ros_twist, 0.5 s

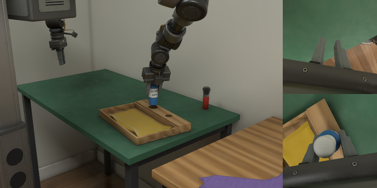R 482 -232 109, 25 36 -90, 81 -58 0, 38. L 403 296 177, 5 -7 -100, -82 -57 0, 20. Base. Camera -605 -1078 553, 73 61 -32, 64 -77 -1

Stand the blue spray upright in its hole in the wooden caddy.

right_twist: {linear: {x: 0.001, y: 0.001, z: -0.037}, angular: {x: 0.00, y: 0.00, z: 0.00}}
right_gripper: {position: 0.032}
left_twist: {linear: {x: 0.000, y: 0.000, z: 0.000}, angular: {x: 0.00, y: 0.00, z: 0.00}}
left_gripper: {position: 0.020}
cmd_vel: {linear: {x: 0.000, y: 0.000}, angular: {z: 0.000}}
